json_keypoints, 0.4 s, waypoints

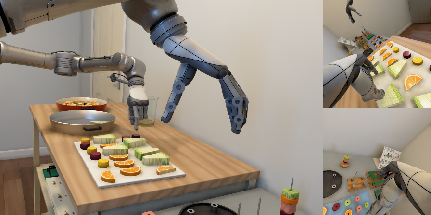R 502 -663 272, 0 0 -100, 71 -71 0, 104, tips 9 -10 133, 25 112 135, 7 113 135, -11 113 131. L 644 -80 108, -1 1 -100, 15 99 1, 31, tips 13 -18 134, 16 -84 135, 7 -47 80, -11 -43 71. Base. Camera 187 -1065 385, 49 85 -19, 87 -49 7
{"right": {"points": [502.0, -663.4, 392.0, 458.3, -619.5, 272.1, 545.9, -706.8, 272.0], "thumb": [8.8, -10.0, 133.1], "index": [24.9, 112.3, 134.9], "middle": [6.5, 112.7, 135.3], "ring": [-11.4, 113.1, 131.3]}, "left": {"points": [645.8, -80.5, 228.4, 648.2, -54.2, 108.6, 640.3, -104.8, 108.2], "thumb": [13.2, -17.9, 133.8], "index": [16.5, -83.7, 135.3], "middle": [6.6, -47.0, 80.0], "ring": [-10.5, -43.3, 71.1]}, "base": [0.0, 0.0, 0.000]}

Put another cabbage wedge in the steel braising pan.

{"right": {"points": [501.9, -663.4, 392.0, 458.2, -619.4, 272.2, 545.8, -706.7, 271.9]}, "left": {"points": [650.2, -173.7, 210.6, 651.8, -147.5, 90.7, 648.6, -198.9, 90.5], "thumb": [13.6, -18.1, 133.8], "index": [16.5, -83.9, 135.3], "middle": [6.6, -47.0, 80.1], "ring": [-10.6, -43.3, 71.2]}, "base": [-0.1, 0.2, 0.000]}
